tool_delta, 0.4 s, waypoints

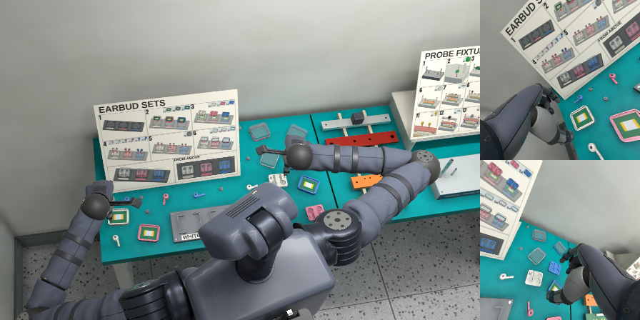R 254 1496 894, 0 100 0, 14 0 99, 44, tips 15 7 125, 15 87 126, 6 44 75, -10 40 66, -21 39 59. L -262 1561 760, 1 100 0, 13 0 -99, 43, tips 15 -7 125, 15 -87 126, 6 -43 75, -10 -40 67, -22 -39 59. Base. Camera 1659, 6 86 51, 100 -7 0

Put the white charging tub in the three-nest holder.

R442511578500500518499t500500500i500500500m500500500r500500500l500500500 L516498554500500505499t500500500i500500500m500500500r500500500l500500500 B500500500
